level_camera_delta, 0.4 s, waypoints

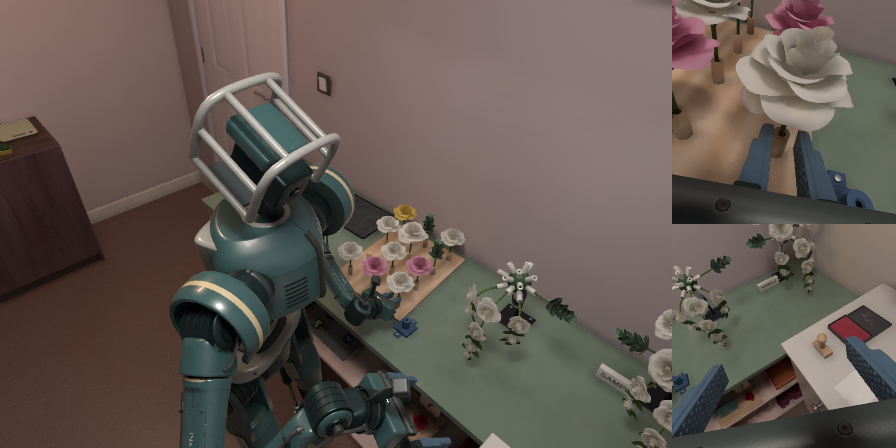R 170 734 418, 81 51 28, 33 0 -94, 110. L 212 1080 1003, 62 41 67, 73 0 -68, 20. Base. Camera 1147, 1 61 79, 100 -2 0

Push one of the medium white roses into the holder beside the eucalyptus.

R500500500 L516505517500500500500 B500500500
